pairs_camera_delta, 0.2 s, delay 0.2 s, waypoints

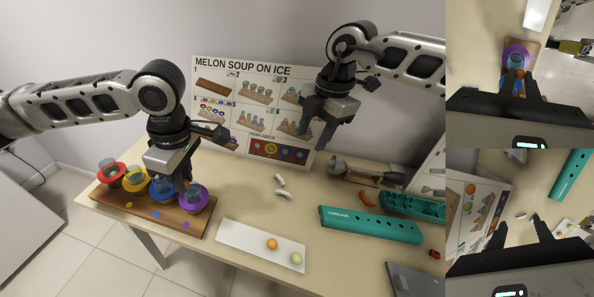R 222 -26 444, 1 74 67, 35 62 -70, 54. L -84 72 382, 1 74 67, -33 63 -70, 22. Base. Head 10 42. Camera 441, 0 -74 -67

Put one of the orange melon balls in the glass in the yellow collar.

R: position x=+0 y=+0 z=+0 rotation rx=+0.2 ry=+0.4 rz=+0.7 | L: position x=-48 y=-14 z=+16 rotation rx=-0.1 ry=-0.2 rz=+0.1 grip=-2 | base forward=+0 left=+0 turn_left=+0.0 | head pan=+0.6 tilt=-0.1
